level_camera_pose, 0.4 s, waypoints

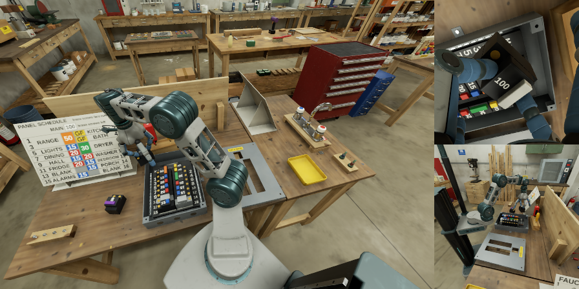R -339 553 498, 7 100 6, 73 -9 68, 34, tips 0 -27 155, 97 0 156, 0 26 156, -97 0 156. Base. Head -43 46. Camera 752, 0 72 70, 100 0 0
R415638375507600506573491568034t500500500i500500500m500500500r500500500 B500500500 E500500

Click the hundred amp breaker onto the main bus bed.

R436645383508600502595492531019t500516493m500475487
